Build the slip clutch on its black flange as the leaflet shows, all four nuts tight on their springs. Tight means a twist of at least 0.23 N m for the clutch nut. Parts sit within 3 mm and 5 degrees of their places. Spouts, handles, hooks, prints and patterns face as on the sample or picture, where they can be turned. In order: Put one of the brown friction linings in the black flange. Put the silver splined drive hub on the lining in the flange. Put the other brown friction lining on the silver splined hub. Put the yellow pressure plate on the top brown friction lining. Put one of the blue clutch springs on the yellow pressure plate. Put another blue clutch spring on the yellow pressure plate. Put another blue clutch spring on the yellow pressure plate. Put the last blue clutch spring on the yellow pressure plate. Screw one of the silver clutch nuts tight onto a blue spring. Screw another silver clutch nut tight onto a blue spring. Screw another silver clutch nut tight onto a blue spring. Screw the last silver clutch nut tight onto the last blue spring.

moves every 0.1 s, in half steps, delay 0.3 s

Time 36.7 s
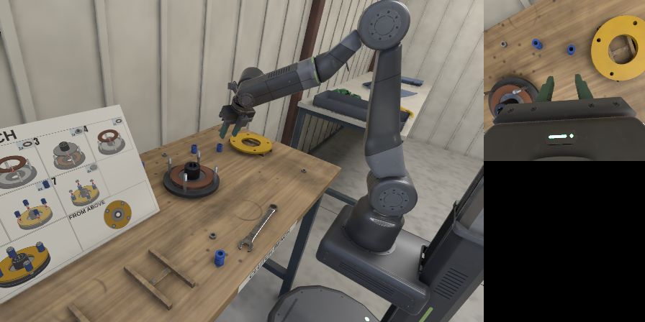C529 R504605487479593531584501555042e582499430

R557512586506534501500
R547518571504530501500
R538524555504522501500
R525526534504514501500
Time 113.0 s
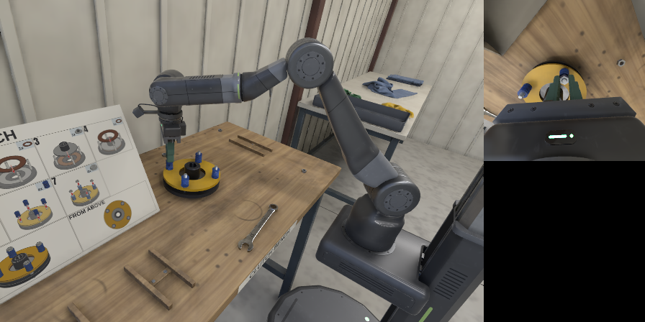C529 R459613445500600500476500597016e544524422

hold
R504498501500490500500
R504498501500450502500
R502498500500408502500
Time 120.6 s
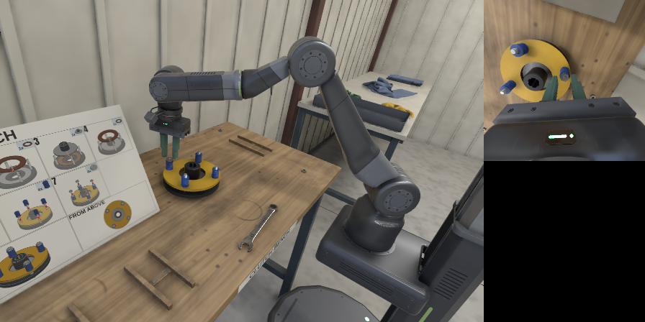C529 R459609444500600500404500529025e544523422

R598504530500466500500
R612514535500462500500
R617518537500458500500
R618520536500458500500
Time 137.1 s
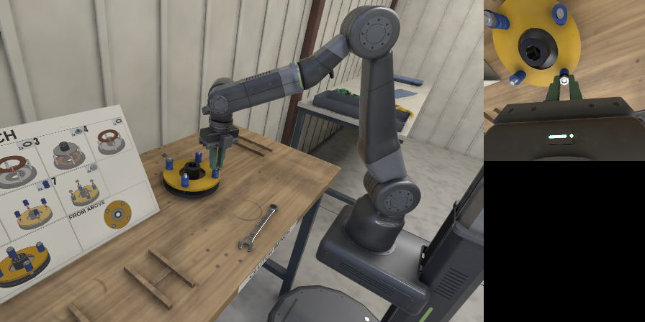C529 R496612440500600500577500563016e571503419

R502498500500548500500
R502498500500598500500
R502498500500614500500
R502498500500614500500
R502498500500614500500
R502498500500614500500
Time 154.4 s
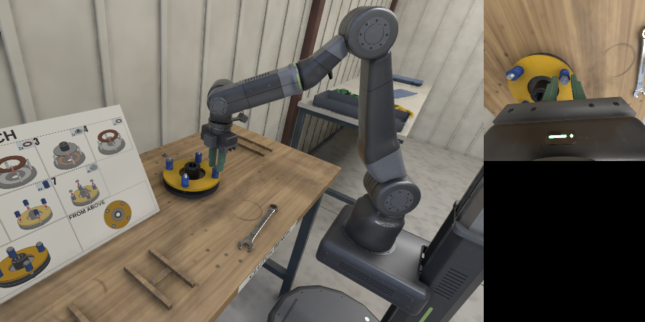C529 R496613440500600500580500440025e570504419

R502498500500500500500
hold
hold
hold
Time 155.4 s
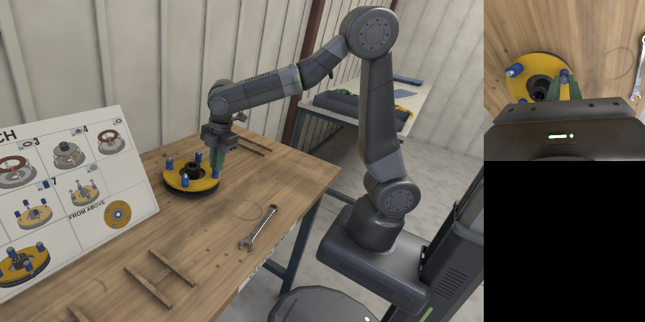C529 R496613440500600500571500429016e570503419

R502498500500602500500
R502498500500602500500
R502498500500604500500
R502498500500604500500
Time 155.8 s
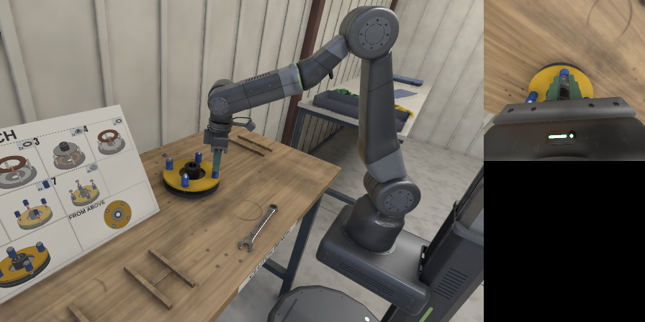C529 R496613440500600500500500400016e570503419

R502498500500604500500
R502498500500604500500
R502498500500604500500
R502498500500604500500
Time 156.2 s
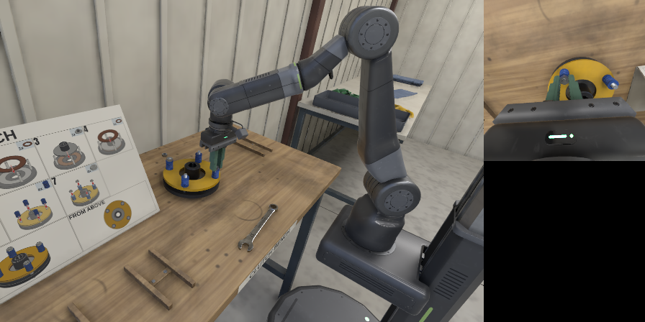C529 R496614440500600500436500423016e570503419

R502498500500604500500
R502498500500600500500
R502498500500586502500
R502498500500568502500
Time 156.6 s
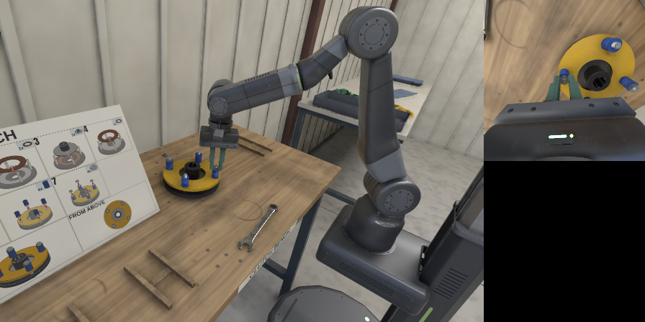C529 R496614440500600500400500501016e570504419

R502498500500552500500
R502498500500542500500
R502498500500532500500
R502498500500522502500
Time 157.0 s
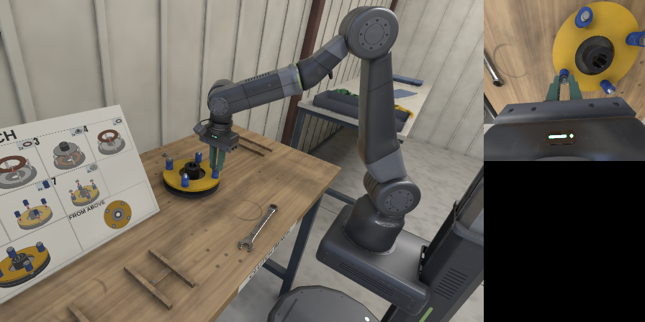C529 R496614440500600500417500556016e570503419

R502498500500514502500
hold
hold
R502498500500502500510
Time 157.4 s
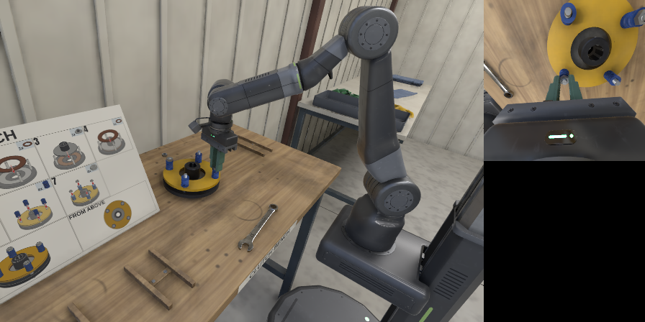C529 R496614440500600500430500571016e570504419

R502498500500502500509
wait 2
R502496500
R504484501
R504470501
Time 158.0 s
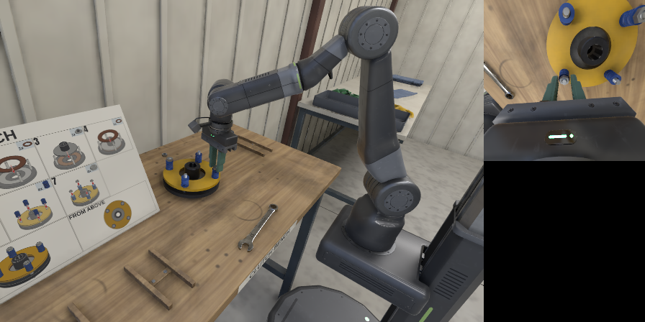C529 R496614440500600499431500572026e570504419

R502456502500498500500
R495450505500494500506
R481460517500480500500
R465474531500462500500
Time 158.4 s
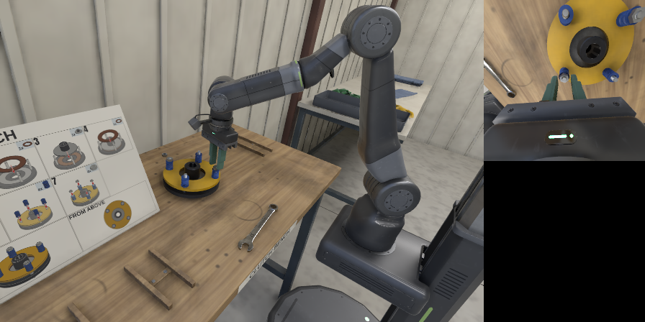C529 R496610440500600500431500573025e572503419

R444492547500442500500
R427504561500426500500
R418516570500416500500
R413522573500412502500
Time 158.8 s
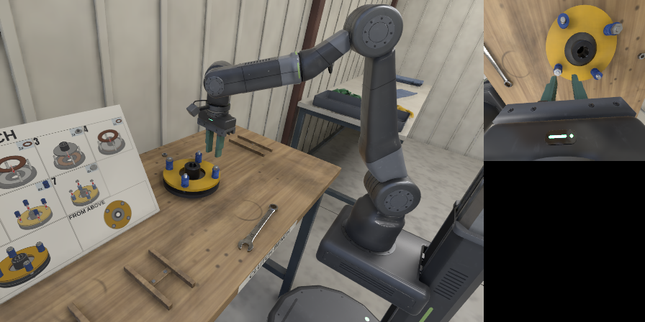C529 R491602443500600500421500561031e571503420

R413524573500410502500
R415524573502410502500
R420528568502416502500
R427534561500424502500
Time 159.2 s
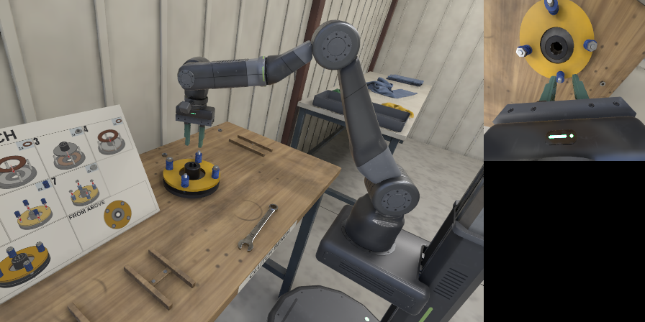C529 R473605458500600499400500504031e555514428

R439540551500434500500
R450544543502448502500
R465544529502464502500
R481544519500476502500
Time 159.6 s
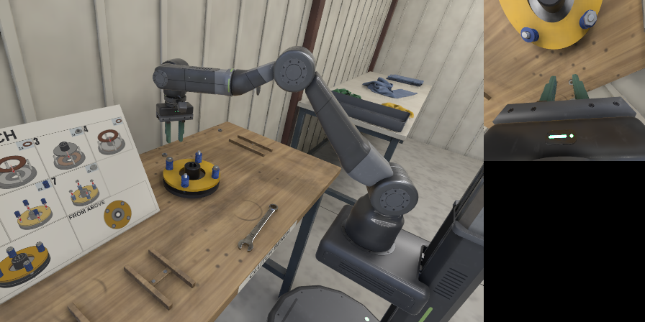C529 R457611472500600500414500449031e538533436

R490534509500488500500
R497522504500496500500
R502510500
R504502501
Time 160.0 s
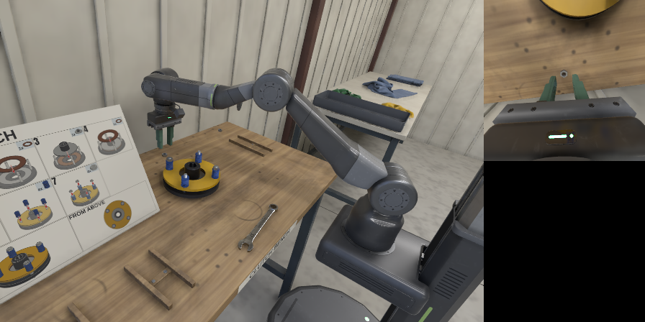C529 R446622480500600500438500421031e529547441

hold
hold
hold
hold
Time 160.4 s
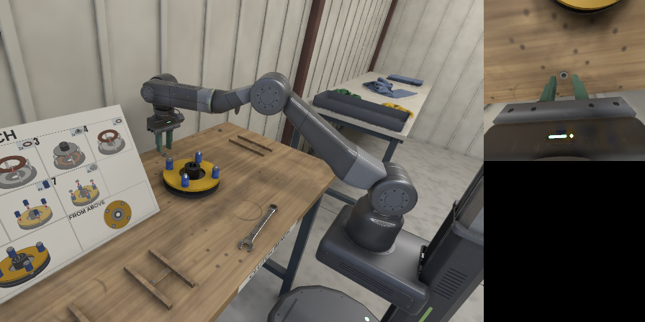C529 R446625481500600500440500420031e528549441

hold
R504498501500508500500
R504500501500516500500
R504510501502516500500
R504520501502512500500
R504520499500506502500
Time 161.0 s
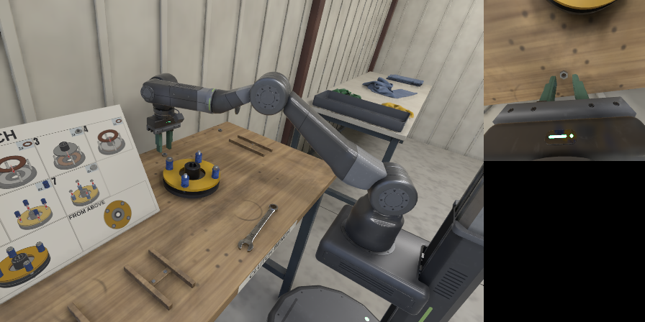C529 R446625481500600500438500422031e528549441

R502516500
R502510500
R502508500500500500469
hold
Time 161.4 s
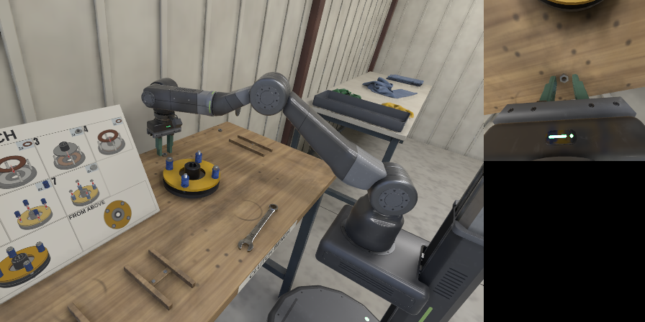C529 R446629481500600500431500428031e528550441

R502500500
hold
hold
hold
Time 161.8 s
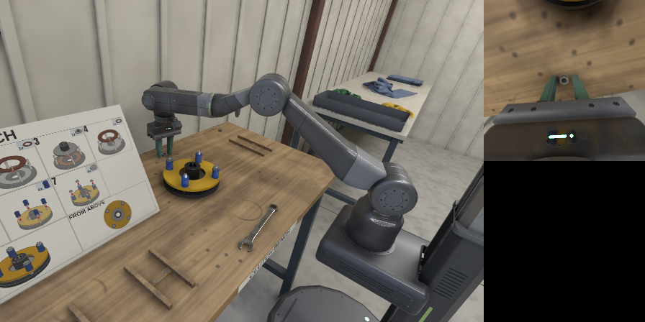C529 R446631481500600500431500428025e528550442

hold
R504484501
R504464499500496500500
R508438489500480500500
R514424478500460500500
R522424463500434500500
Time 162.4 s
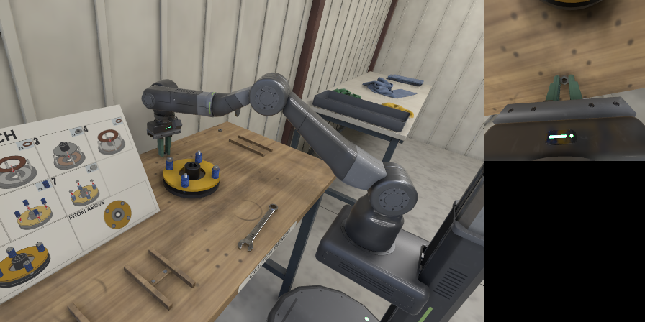C529 R446629481500600500431500427016e528550442

R528438454500412500500
R529456448500402500500
R527468448500402498500
R529478448500402498500
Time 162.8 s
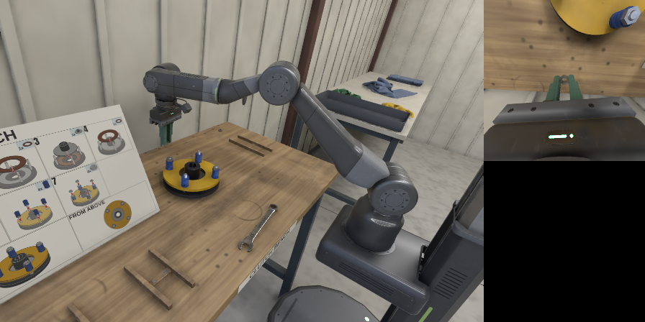C529 R449614475499600500464500407016e532541438

R529484448500400500500
R529488448500400500500
R529492448500400500500
R528496450500400500500
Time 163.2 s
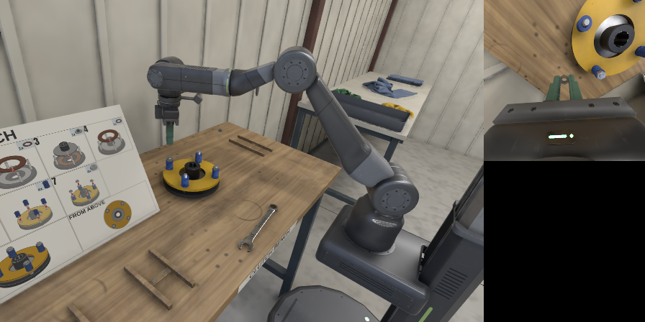C529 R455608463500600500538500408016e539530432

R529496448498402500500
R529496448498402500500
R529498448500400500500
R529498448500400500500
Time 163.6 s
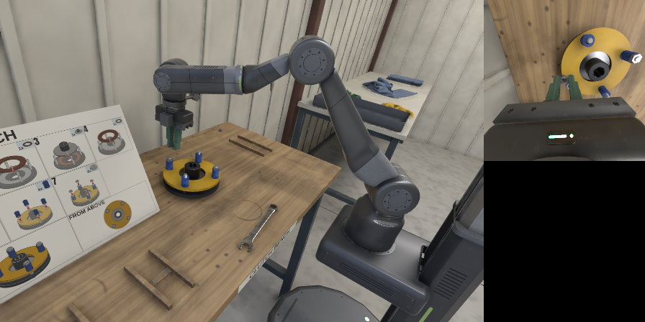C529 R461607451500600500591500460016e545522426

R531498448500400500500
R530498450500402500500
R528498450500404500500
R526500454500410500500
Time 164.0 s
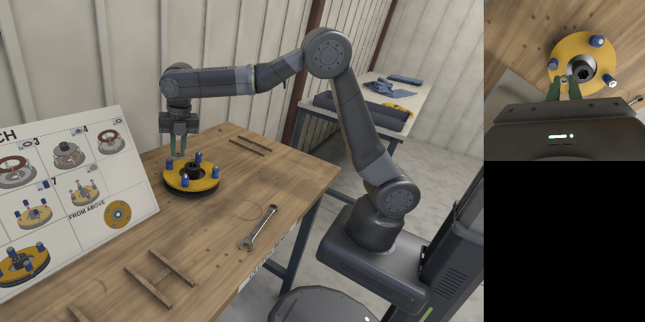C529 R467607440500600500594500534016e551517420

R523502459498420500500
R520504467498434500500
R516506474500450500500
R513508484500468500500
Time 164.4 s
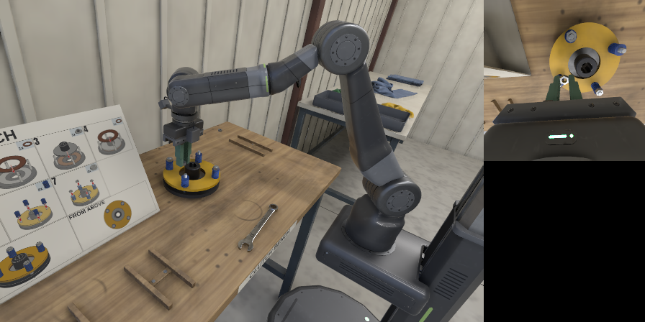C529 R472607429500600500550500587016e556512415

R508510491500482502500
hold
hold
hold
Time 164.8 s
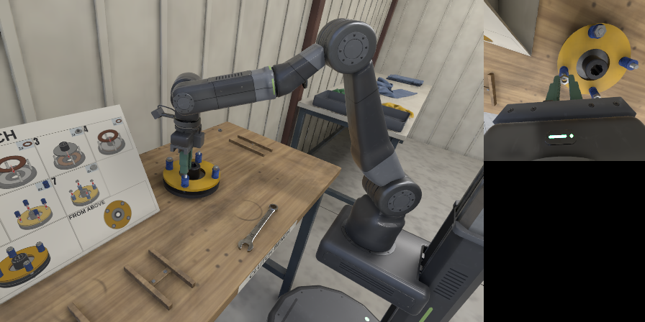C529 R475609424500600500518500598016e558511412

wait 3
R504500501
R504502501
R502504500
R502506500
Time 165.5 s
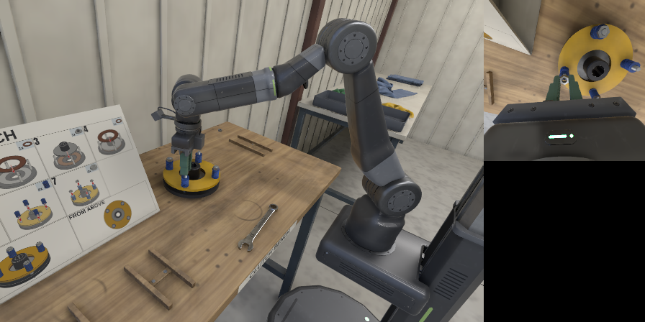C529 R475610424499600500517500599016e558511412

R502506500
R504504501
R504504501
R502502500
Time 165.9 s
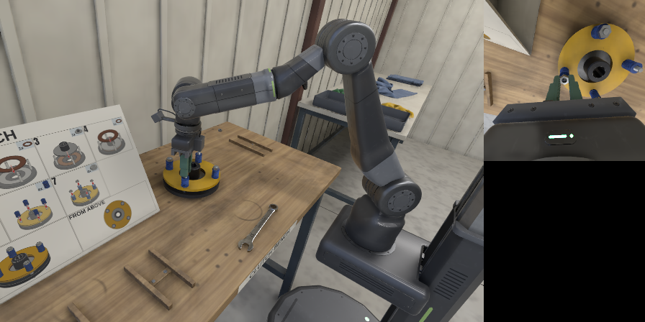C529 R475611424500600500517500599016e558511412

hold
R502502500
hold
hold
R502502500500546500500
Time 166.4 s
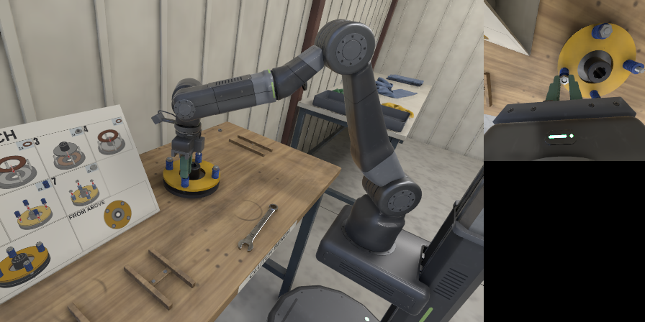C529 R475612424499600500517500599016e557512412

R502502500500592500500
R502502500500608500500
R502500500500610500500
R502500500500610500500
R502500500500610500500
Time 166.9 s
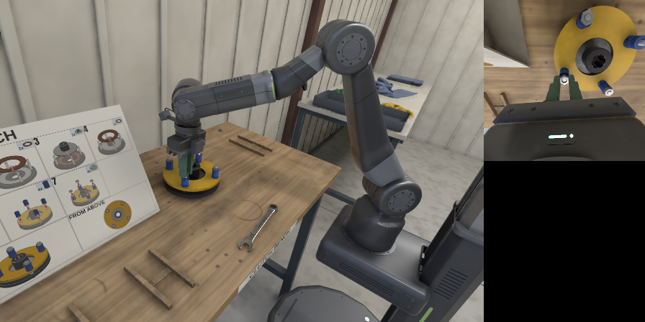C529 R475612424500600500557500582016e557512412

R502500500500612500500
R502500500500612500500
R502500500500610500500
R502500500500610502500
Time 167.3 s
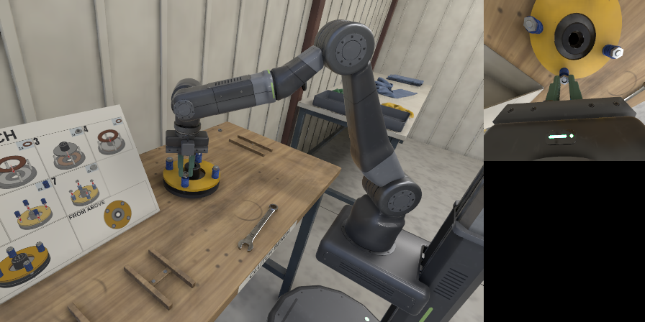C529 R475612424500600500597500523016e557512412

R502500500500610502500
R502500500500610500500
R502500500500610500500
R502500500500610502500
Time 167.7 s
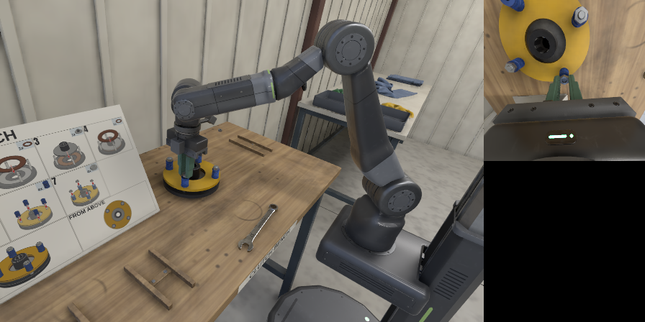C529 R475612424500600500583500443016e557512412

R502500500500610502500
R502500500500610500500
R502500500500610500500
R502500500500610502500
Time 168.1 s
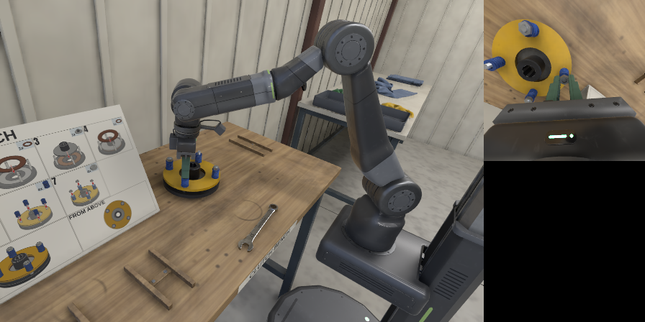C529 R475612424500600500503500400016e557512412

R502500500500610502500
R502500500500610500500
R502500500500610500500
R502498500500610502500
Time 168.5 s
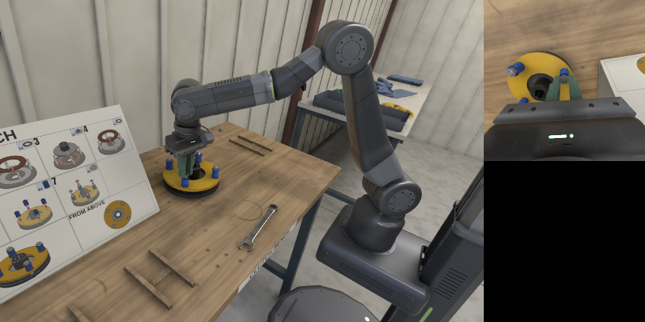C529 R475612424500600500428500431016e557512412

R502498500500610502500
R502498500500610502500
R502498500500610502500
R502498500500608500500
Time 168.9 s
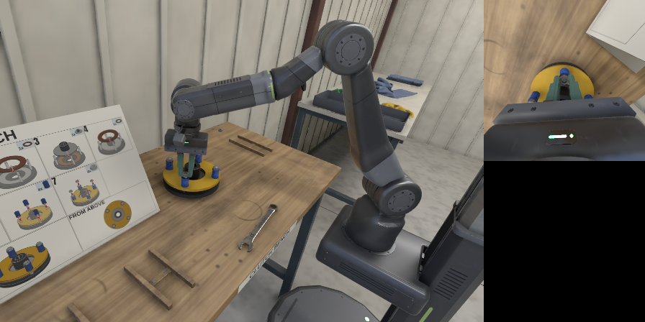C529 R475612424500600500400500497016e557512412

R502498500500608500500
R502498500500602502510
R502498500500564502509
R502498500500522500500
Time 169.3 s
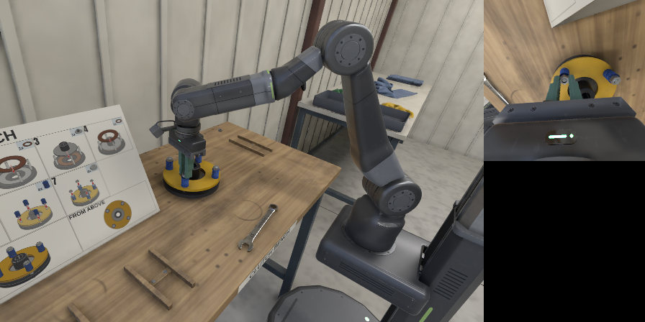C529 R475612424500600500438500578016e557512412

hold
R504498501500492500500
R504498501500452500500
R504498501500408502500
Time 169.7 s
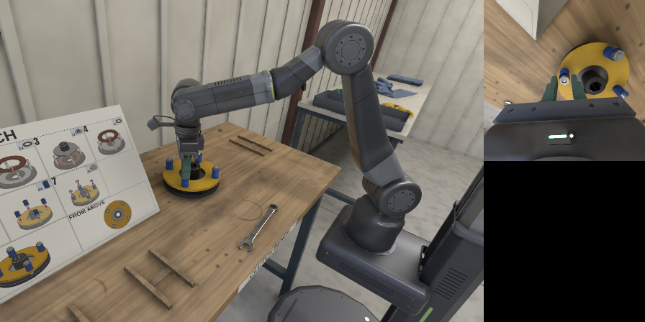C529 R475612424500600500473500596026e557512412

R502498500500388502500
R502498502500386500500
R502498502500386500500
R502498500500386500500
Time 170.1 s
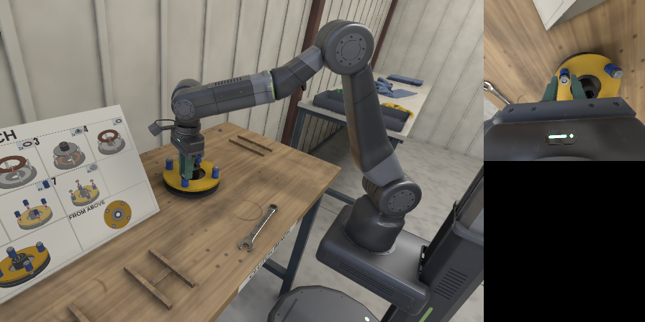C529 R475612424500600500432500573025e557512412

R504498501500386500500
R502498500500386500500
R502498500500386500500
R502498500500384502500
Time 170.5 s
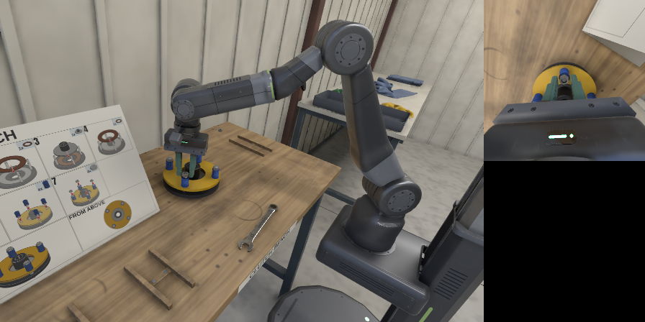C529 R475612424500600500400500506025e557512412

R504498501500384502500
R504498501500386500500
R502498498500386500500
R502498498500386500500
